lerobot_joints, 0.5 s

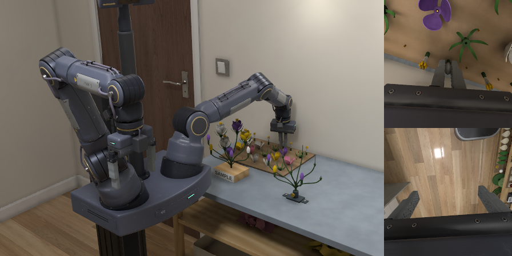R joints 23 -2 18 92 -19 89 -5, 358 -336 416, 0 0 -100, 0 100 0, 110. L joints 73 58 -38 48 34 54 7, 80 821 34, -4 13 -99, -95 -31 0, 10. Torso joints 575. Base. Camera 1239 -1062 973, -63 68 -36, 74 67 -4
{"right_j1.pos": 22.9, "right_j2.pos": -2.4, "right_j3.pos": 18.0, "right_j4.pos": 91.7, "right_j5.pos": -19.1, "right_j6.pos": 88.9, "right_j7.pos": -4.7, "right_grip.pos": 100, "left_j1.pos": 73.0, "left_j2.pos": 57.7, "left_j3.pos": -37.6, "left_j4.pos": 48.1, "left_j5.pos": 34.3, "left_j6.pos": 54.1, "left_j7.pos": 7.2, "left_grip.pos": 9, "t1.pos": 574.8, "forward.pos": 0.0, "left.pos": 0.0, "turn_left.pos": 0.0}

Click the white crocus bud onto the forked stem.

{"right_j1.pos": 22.9, "right_j2.pos": -2.4, "right_j3.pos": 18.0, "right_j4.pos": 91.7, "right_j5.pos": -19.1, "right_j6.pos": 88.9, "right_j7.pos": -4.8, "right_grip.pos": 100, "left_j1.pos": 71.8, "left_j2.pos": 54.9, "left_j3.pos": -38.2, "left_j4.pos": 49.6, "left_j5.pos": 33.3, "left_j6.pos": 55.6, "left_j7.pos": 7.5, "left_grip.pos": 7, "t1.pos": 574.9, "forward.pos": 0.1, "left.pos": -0.1, "turn_left.pos": 0.0}
